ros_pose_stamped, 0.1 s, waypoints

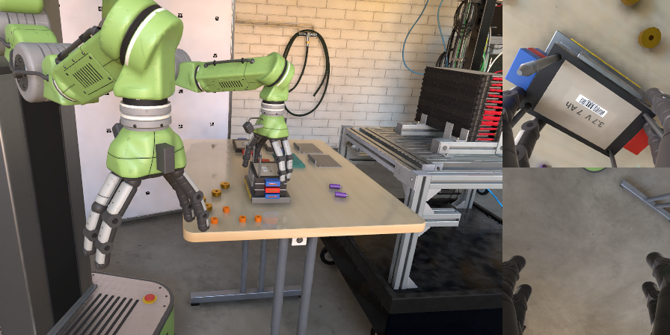R 411 -423 839, 0 0 -100, 61 79 0, 126, tips 18 -74 147, 18 74 147, -18 74 147, -18 -74 147. L 511 91 765, 0 0 -100, -76 65 0, 126, tips 19 73 146, 18 -71 147, -18 -53 152, -18 74 145. Base. Camera 606 -846 1099, -14 93 -33, 98 17 5
right_pose: {position: {x: 0.4108, y: -0.4232, z: 0.8394}, orientation: {x: -0.325, y: -0.946, z: 0.000, w: 0.000}}
right_gripper: {position: 0.1261}
right_thumb: {thumb_x: 0.0184, thumb_y: -0.0738, thumb_z: 0.1467}
right_index: {index_x: 0.0184, index_y: 0.0737, index_z: 0.1467}
right_middle: {middle_x: -0.0184, middle_y: 0.0737, middle_z: 0.1467}
right_ring: {ring_x: -0.0184, ring_y: -0.0737, ring_z: 0.1467}
left_pose: {position: {x: 0.5115, y: 0.0913, z: 0.7655}, orientation: {x: 0.420, y: -0.908, z: 0.001, w: 0.002}}
left_gripper: {position: 0.1261}
left_thumb: {thumb_x: 0.0187, thumb_y: 0.0725, thumb_z: 0.1465}
left_index: {index_x: 0.0184, index_y: -0.0706, index_z: 0.1467}
left_middle: {middle_x: -0.0184, middle_y: -0.0533, middle_z: 0.1515}
left_ring: {ring_x: -0.0184, ring_y: 0.0740, ring_z: 0.1453}
base: {forward: 0.0000, left: 0.0000, turn_left: 0.000}

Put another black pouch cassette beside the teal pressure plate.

right_pose: {position: {x: 0.4105, y: -0.4227, z: 0.8398}, orientation: {x: -0.320, y: -0.947, z: 0.001, w: 0.001}}
left_pose: {position: {x: 0.5110, y: 0.0918, z: 0.7722}, orientation: {x: 0.423, y: -0.906, z: -0.001, w: 0.005}}
left_gripper: {position: 0.1147}
left_thumb: {thumb_x: 0.0187, thumb_y: 0.0750, thumb_z: 0.1464}
left_index: {index_x: 0.0184, index_y: -0.0576, index_z: 0.1497}
left_middle: {middle_x: -0.0184, middle_y: -0.0410, middle_z: 0.1527}
left_ring: {ring_x: -0.0184, ring_y: 0.0570, ring_z: 0.1502}
base: {forward: 0.0003, left: 0.0002, turn_left: 0.000}
